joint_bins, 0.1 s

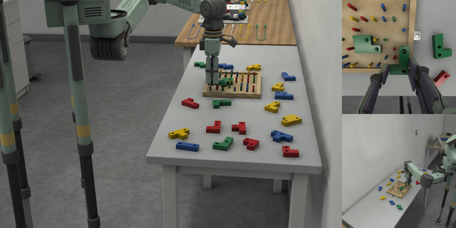R joints -63 110 81 129 69 85 -43, 586 -33 68, 0 0 -100, -39 -92 0, 42. Torso joints 570. Base. Camera 44 -1704 662, 21 90 -39, 97 -23 -2

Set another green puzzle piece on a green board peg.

128 128 129 129 129 128 128 77 128 128 128 128
